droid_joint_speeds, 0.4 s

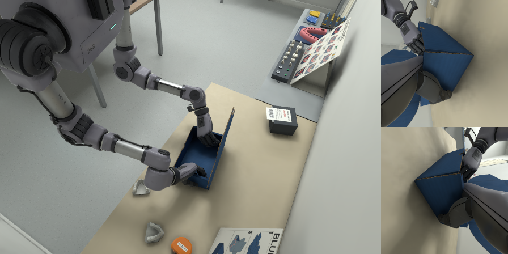R joints -9 -7 95 39 -53 -117, 439 -121 27, 64 -3 -77, 8 100 3, 6, tips 16 39 124, 22 59 124, 5 60 124, -12 63 121, -31 63 109. L joints -7 -10 92 36 -56 -123, 448 99 23, 66 1 -75, 3 100 4, 17, tips 15 -30 125, 22 -62 125, 5 -62 125, -12 -63 122, -32 -64 109. Torso joints 651. Base. Camera 522 -546 944, -17 59 -79, 95 31 3

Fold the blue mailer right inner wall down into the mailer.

[0.00, 0.01, -0.05, 0.05, 0.04, -0.06, 1.00, 0.000, 0.000, 0.000, 0.000, 0.000, 0.000, 0.000, 0.000, 0.000, 0.000, -0.002, 0.000, 0.000, 0.000, 0.000, 0.00, 0.00, 0.01, 0.00, 0.00, 0.00, 0.86, 0.000, 0.000, 0.000, 0.000, 0.000, 0.000, 0.000, 0.000, 0.000, 0.000, 0.000, 0.000, 0.000, 0.000, 0.000, -0.001, 0.000, 0.000, 0.000]
